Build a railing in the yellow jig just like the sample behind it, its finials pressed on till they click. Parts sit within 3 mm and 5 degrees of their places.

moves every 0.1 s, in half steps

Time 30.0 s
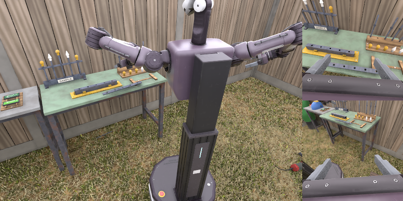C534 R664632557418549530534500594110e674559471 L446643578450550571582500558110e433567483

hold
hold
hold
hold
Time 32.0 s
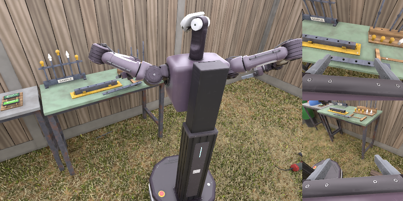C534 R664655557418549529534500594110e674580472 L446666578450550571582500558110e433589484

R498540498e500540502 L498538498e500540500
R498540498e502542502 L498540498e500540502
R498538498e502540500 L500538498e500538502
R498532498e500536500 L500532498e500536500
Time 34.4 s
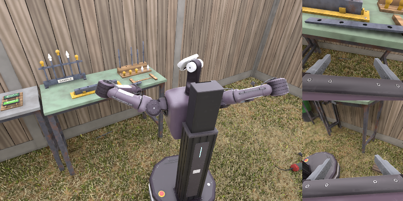C534 R664708557418549529534500594110e674633472 L446719578450550571582500558110e433641484

R498540498e500542500 L500540498e500542500
R498540498e500542500 L500540498e500542500
R500538498e500542500 L500540498e500542500
R500534498e498540498 L498534498e500540498
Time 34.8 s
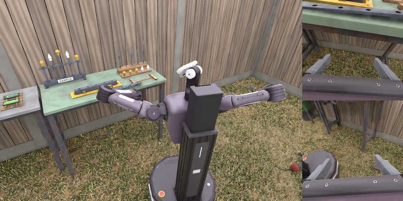C534 R664716557418549529534500594110e674642472 L446727578450550571582500558110e433651484

R500526498e499538496 L498526498e501538496
R498520498e498528498 L498520498e500528498
R498512498e500516500 L500514500e500516502
R498506500 L500508500
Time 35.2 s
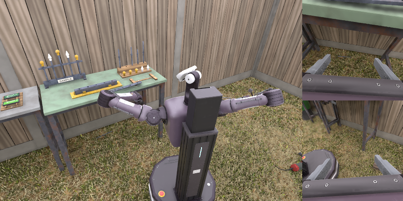C534 R664722557418549529534500594110e674649471 L446733578450550571582500558110e433657483

R500502500
hold
hold
hold
R498502498 L498502498
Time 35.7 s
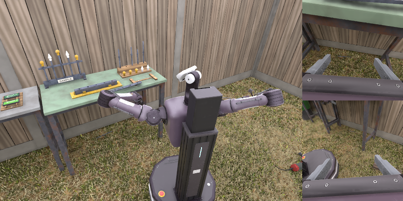C534 R664722557418549529534500594110e674649471 L446733578450550571582500558110e433657484

R498506498e500508502 L498508498e500508500
R500514498e500516500 L498514498e500516500
R500520498e500524500 L500520498e500522500
R498526500e500530500 L500528498e502528500
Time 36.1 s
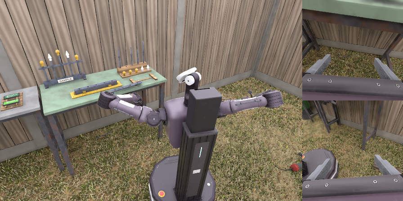C534 R664725557418550529534500594110e674652471 L446737578450550571582500558110e432660483

R498534500e500536500 L500536498e502536502
R500540498e502540502 L500540500e500540502
R500546498e503540505 L498546500e499540504
R498546498e503540505 L498546498e499540504
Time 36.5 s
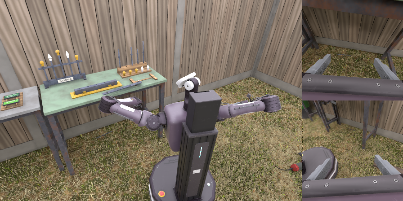C534 R664735557418549529534500594110e674660472 L446746578450550571582500558110e433669484

R498540498e502538502 L500540498e500538502
R500536498e500538502 L500536498e502536500
R500538498e500540502 L500538498e502538500
R500540498e500542500 L500540498e500542500
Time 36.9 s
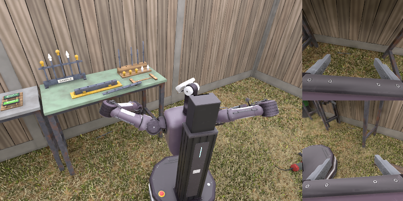C534 R664743557418549529534500594110e674669472 L446754578450550571582500558110e433677484

R498540500e502542500 L498540500e500542502
R498538500e500540500 L498538500e500540500
R498538498e500540500 L500540498e500540500
R500536498e500540500 L500538498e500540500
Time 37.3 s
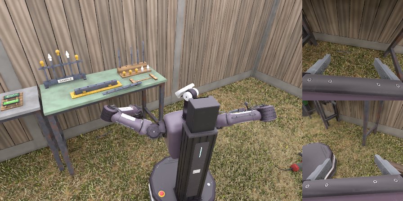C534 R664753557418549529534500594110e674678472 L446764578450550571582500558110e433687484

R500538498e500540502 L500540500e500540502
R500540498e500540502 L498538500e500540502
R498542500e502542502 L498540498e500540502
R498540500e502540502 L500540498e500540502
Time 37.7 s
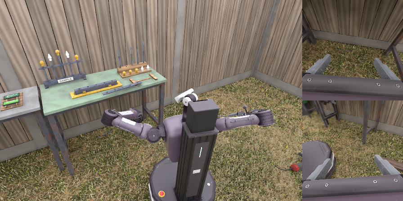C534 R664762557418549529534500594110e674687472 L446773578450550571582500558110e433696484

R500536498e500538500 L500538498e500538502
R500532498e498536500 L500534498e500536500
R500536500e500538500 L500538498e500538500
R498538498e500540500 L498538500e500538500
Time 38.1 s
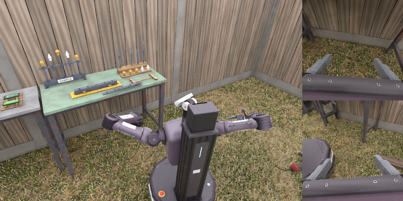C534 R664769557418549529534500594110e674696472 L446781578450550571582500558110e433704484

R498538498e500540500 L498536500e500538500
R500536498e500538500 L500536500e500538500
R500538500e500540502 L500540498e500540502
R500540500e500540502 L500540498e500540502
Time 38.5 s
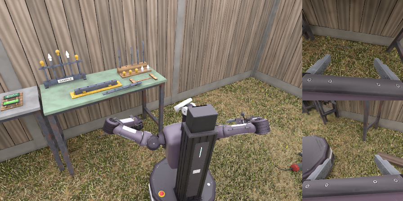C534 R664779557418549529534500594110e674705472 L446791578450550571582500558110e433713484

R500540500e500542500 L500540498e500540502
R500538498e500542500 L500540500e500540500
R498538498e500540500 L498538500e500542500
R498540500e500540500 L498540500e500540500
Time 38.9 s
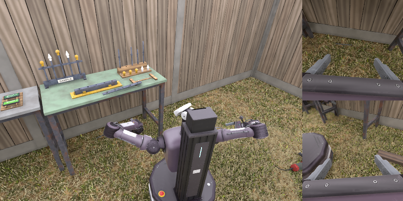C534 R664788557418549529534500594110e674714472 L446800578450550571582500558110e433722484

R500540500e500540502 L500540500e500540502
R500538498e500540500 L500540498e500540500
R500536498e500540500 L500538498e500540500
R498538500e500540500 L500538498e500540500
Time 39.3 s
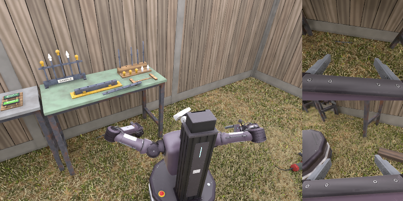C534 R664797557418549529534500594110e674723472 L446809578450550571582500558110e433731484

R500540500e500540500 L500540500e500540500
R500536498e500540500 L498536500e500540500
R500530498e498538498 L498530500e500538498
R498524500e497534495 L500524498e501534496
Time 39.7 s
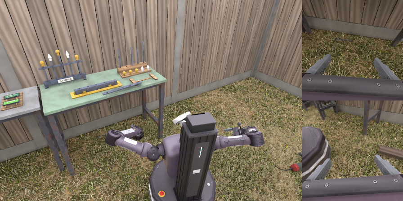C534 R664806557418549529534500594110e674732472 L446817578450550571582500558110e433740484

R498516500e498524498 L500518498e500524498
R500508500e500512500 L500510500e500512500
hold
hold
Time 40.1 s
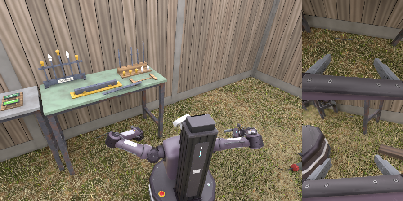C534 R664808557418549529534500594110e674735471 L446819578450550571582500558110e433744483

hold
L498500500
R500500498 L492498501505496497500
L481494503509490493500
L470490508514486490500
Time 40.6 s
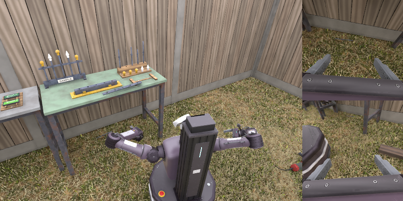C534 R664808557418549529534500594110e674735471 L444819579449549571579496561110e432745482

L458484510518482487500
L444482507523476483500
L434482506530470478500
L423484502534464475500
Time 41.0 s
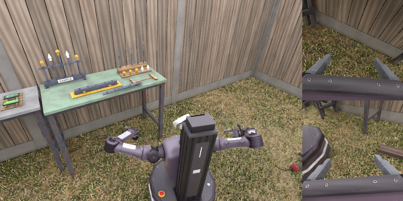C534 R664808557418549529534500594110e674735471 L434816581443544569568478570110e429751476

L412486496536460475500
L403492489539456472500
L396500478541452470500
L390512466545448469500
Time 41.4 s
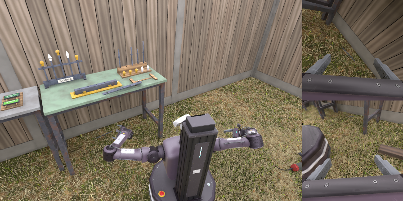C534 R664808557418549529534500594110e674735471 L411814578429539559530441575110e427763468

L389526456545446469500e504590452
L393544445546444467500e510598459
L403562436546440467500e515594470
L416580430543438468500e522592479
